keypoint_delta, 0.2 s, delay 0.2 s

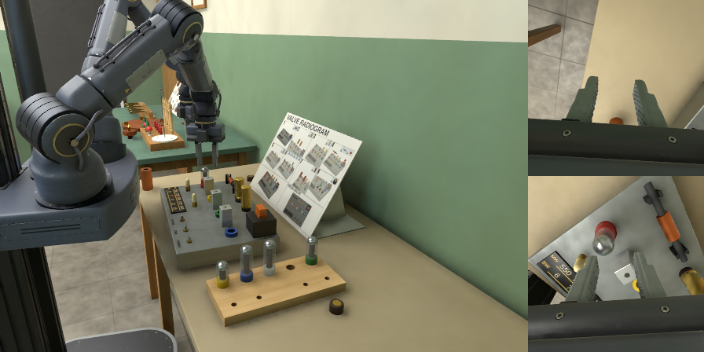R -178 396 1170, 0 100 0, 99 0 -16, 39. L -270 376 1408, 0 100 0, 58 0 -81, 39. Base. Camera 538, 0 35 94, 100 -1 0

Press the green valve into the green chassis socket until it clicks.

R569485411495500500504501498 L500500500501500499501500499
